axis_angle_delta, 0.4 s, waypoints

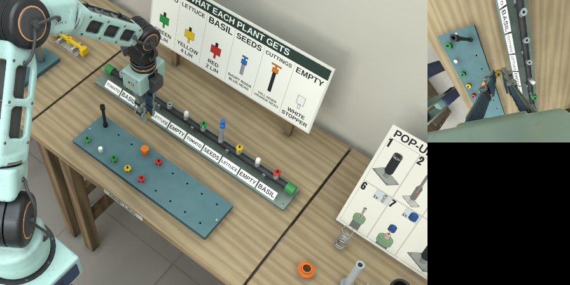R 530 104 102, -1 -1 -100, 100 1 -1, 17. Base. Camera -144 -575 1290, 49 33 -81, 62 -78 6

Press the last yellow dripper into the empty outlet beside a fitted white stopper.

position: 9.2 -0.3 1.9; rotation: 0.46 -0.83 -0.30 0.3; gripper: 0.0
base: 0.0 0.0 0.0
